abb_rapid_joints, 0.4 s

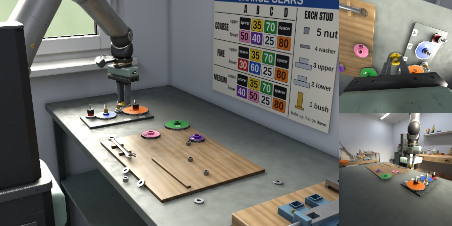R joints 51 38 -2 90 1 52 18, 391 -450 104, 0 0 -100, 95 33 0, 22. Torso joints 512. Base. Camera -875 54 506, 84 -45 -32, -48 -88 -1
MoveAbsJ [50.9,38.0,-1.6,89.9,1.2,52.3,18.0], vmax, fine, tool0;
g_MoveTo 21.7;
Set_torso [512.3];
Set_base [0.0,0.0,0.0];

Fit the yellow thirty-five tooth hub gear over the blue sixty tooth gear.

MoveAbsJ [43.1,43.8,-1.7,79.7,1.5,56.6,25.9], vmax, fine, tool0;
g_MoveTo 0.3;
